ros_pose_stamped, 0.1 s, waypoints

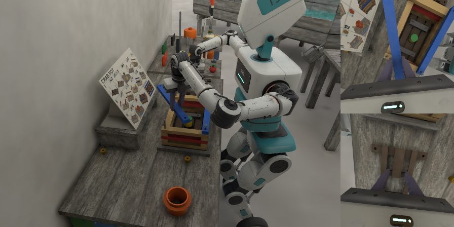R 318 -398 78, 0 0 -100, 97 -22 0, 56. L 470 80 243, 5 -16 -99, -95 -32 1, 31. Base. Camera 548 1055 900, -4 -81 -58, -100 5 -1
right_pose: {position: {x: 0.3175, y: -0.3979, z: 0.0777}, orientation: {x: -0.782, y: -0.623, z: 0.001, w: 0.002}}
right_gripper: {position: 0.0560}
left_pose: {position: {x: 0.4703, y: 0.0800, z: 0.2429}, orientation: {x: 0.811, y: -0.580, z: 0.066, w: 0.052}}
left_gripper: {position: 0.0311}
base: {forward: 0.0000, left: 0.0000, turn_left: 0.000}

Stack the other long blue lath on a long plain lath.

right_pose: {position: {x: 0.3178, y: -0.3980, z: 0.0775}, orientation: {x: -0.783, y: -0.622, z: 0.000, w: 0.002}}
left_pose: {position: {x: 0.4994, y: 0.0013, z: 0.2169}, orientation: {x: 0.627, y: -0.774, z: 0.054, w: 0.069}}
left_gripper: {position: 0.0171}
